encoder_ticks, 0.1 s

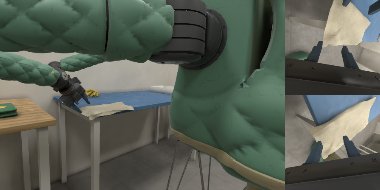R joints 101 -8 -117 67 110 -106 -109, 772 176 869, -20 -58 -79, 1 -81 58, 56. L joints 88 67 -103 123 -82 36 -128, 663 207 848, 22 -66 -72, 1 -73 68, 52. Torso joints 581. Base. Camera -148 554 1040, 72 -68 -14, -68 -73 4
3192,1956,715,2807,3299,845,812,56,3050,2815,876,3451,1113,2459,597,52,581,0,0,2048

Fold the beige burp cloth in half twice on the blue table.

3179,1923,712,2765,3295,818,807,56,3024,2822,890,3441,1171,2429,539,52,581,0,0,2048
